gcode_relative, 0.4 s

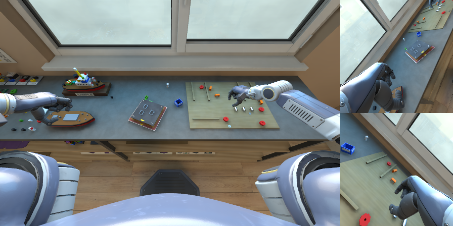R 519 -353 99, 2 1 -100, 97 22 2, 19, tips 15 23 124, 15 70 125, 6 43 74, -10 40 66, -22 39 60. L 344 419 232, 0 -1 -100, -88 48 0, 21, tips 17 -22 107, 17 -72 108, 6 -43 74, -10 -40 66, -21 -39 60. Base. Head 0 57. Camera 102 0 630, 54 0 -84, 0 -100 0

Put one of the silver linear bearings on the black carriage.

T1 G91 G1 X4.2 Y-55.8 Z-27.5 A-0.1 B0.1 C-9.5 S18.0
T2 G91 G1 X0.0 Y-0.3 Z0.1 A0.0 B0.0 C0.0 S20.6
